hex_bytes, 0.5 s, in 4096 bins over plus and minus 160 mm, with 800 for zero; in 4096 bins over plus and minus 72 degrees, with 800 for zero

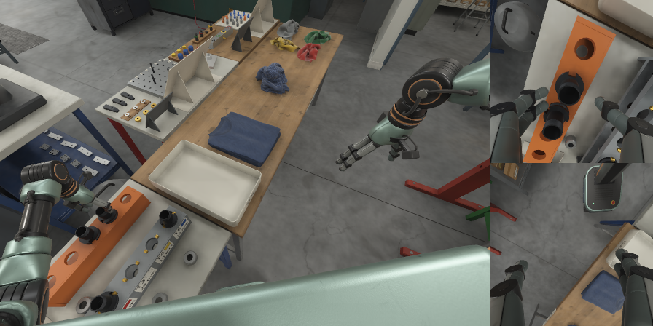R 336 454 326, 0 100 0, -99 0 -16, 126, tips 0 -75 146, 12 74 147, -12 74 147. L -529 699 286, 0 100 1, 99 0 -12, 69, tips 0 44 145, 12 -42 147, -12 -42 146. Base. Camera 875, 0 82 57, 100 0 0

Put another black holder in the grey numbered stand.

8008008008008008000008008008008008008008008008007FD7FFAA47FA7FB7FE8B280079180080086A800800870800800800800
